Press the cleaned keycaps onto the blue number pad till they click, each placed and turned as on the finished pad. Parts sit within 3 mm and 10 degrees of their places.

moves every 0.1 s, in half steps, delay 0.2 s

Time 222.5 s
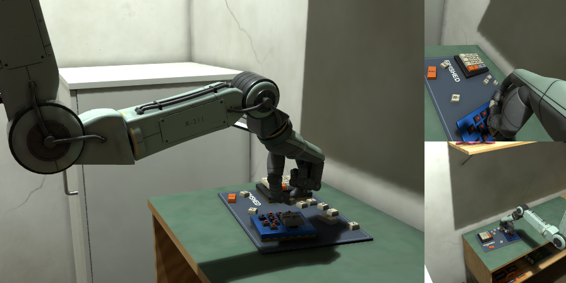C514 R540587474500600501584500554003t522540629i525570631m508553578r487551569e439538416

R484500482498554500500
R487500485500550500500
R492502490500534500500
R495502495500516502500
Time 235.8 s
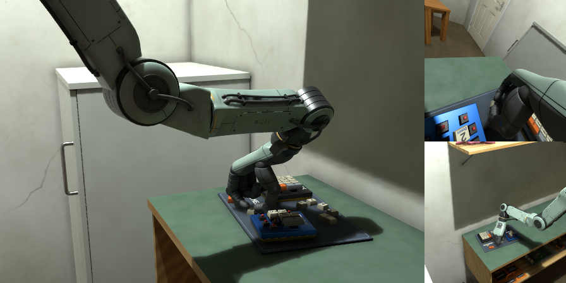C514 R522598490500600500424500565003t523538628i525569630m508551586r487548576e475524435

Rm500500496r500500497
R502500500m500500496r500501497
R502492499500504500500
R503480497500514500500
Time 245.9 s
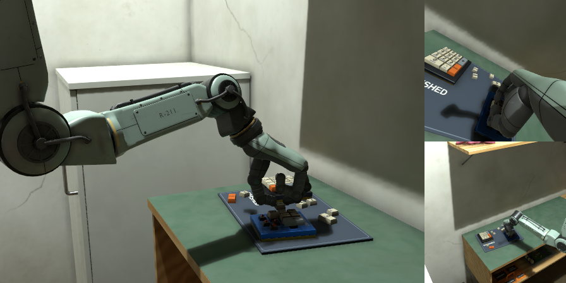C514 R535590474500600500600500507003t522540628i524571630m508553578r487550569e436538416

hold
hold
hold
Rt501502499i500498499
Rt501500500i500499500
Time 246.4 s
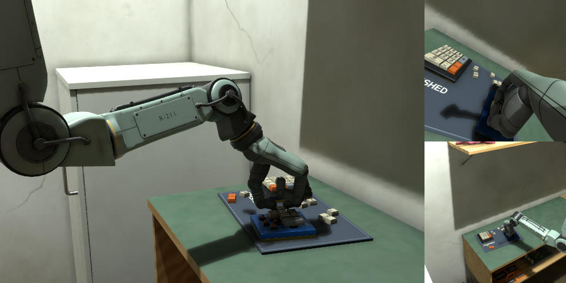C514 R535591474500600500600500507003t522540628i524571630m508553578r487550569e436538416

Rt500499500i500501500
hold
Rt500498500i500502500m500500501r500500501
Rt500499500i500503500m500499506r500499505
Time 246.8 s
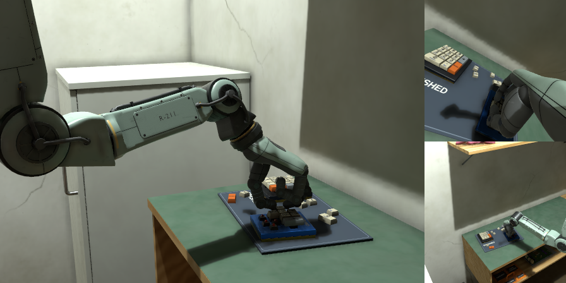C514 R535591474500600500600500507004t523539628i524571630m508553578r487550569e436538416

Rm500499508r500499507
Rm500500507r500499507
Rm500500505r500499505
Rm500500504
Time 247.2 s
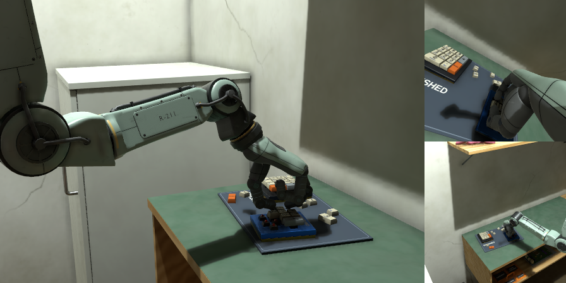C514 R535591474500600500600500507006t522538628i524574630m508552586r487549576e436538416

R501494504i499500500
R506486510r500500501
R519478525500504500500
R536474547500508500500
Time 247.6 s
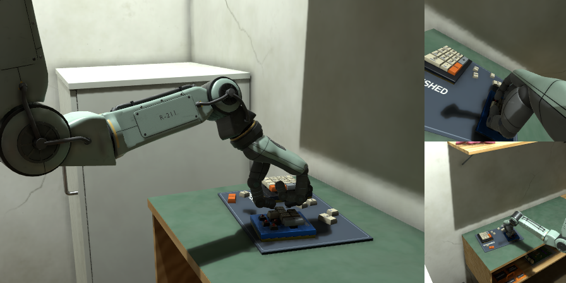C514 R536590475500600500600500507006t522538628i524574630m508552589r487548579e437538416

R552478568500510500500
R563492581500512500500
R563510581500512500500
R553528572500510500500
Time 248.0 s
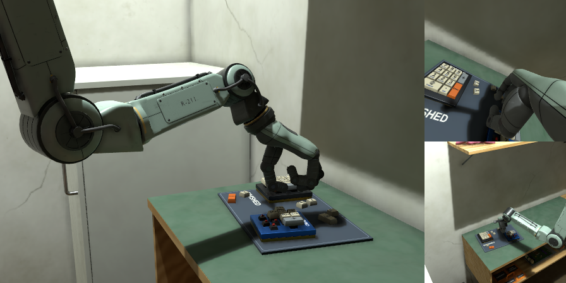C514 R548586491500600500600500498006t522538628i524574630m508552589r487548580e451534429

R539534552500508500500
R524532530
R509522514
R501512502502500499500
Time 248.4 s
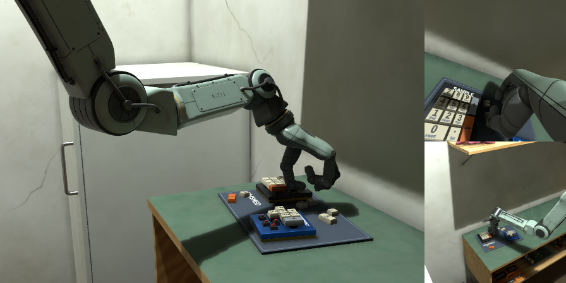C514 R556592500499600499600501494006t522538628i524574630m508552589r487548580e462528440

hold
hold
hold
R501506502
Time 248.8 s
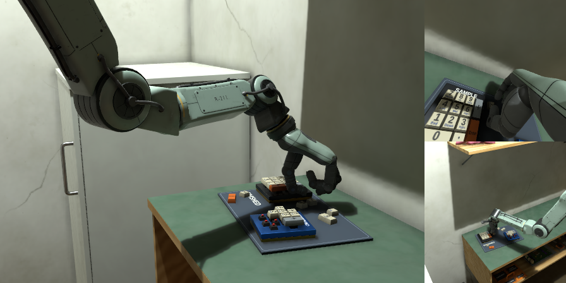C514 R556594501500600500600500494006t522538628i524574630m508552589r487548580e462528440

R504514507
R503516505
R501514502
R500510500
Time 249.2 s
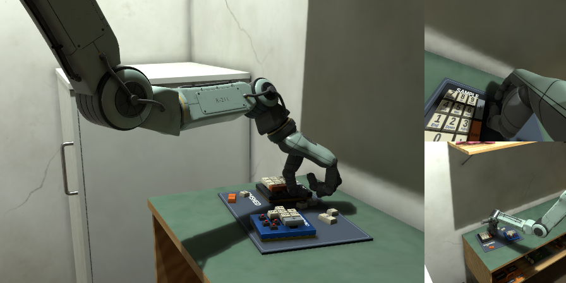C514 R557597502500600500600500494006t522538628i524574630m508552589r487548580e463527441

R500506500
hold
hold
Rt500501500i500498500
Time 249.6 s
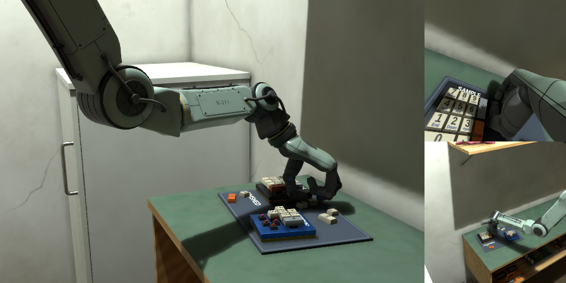C514 R557598502500600500600500494006t522538628i524574630m508552589r487548580e463527442

Rt500505500i501495500
hold
Ri501495500
Rt500499499i500499499
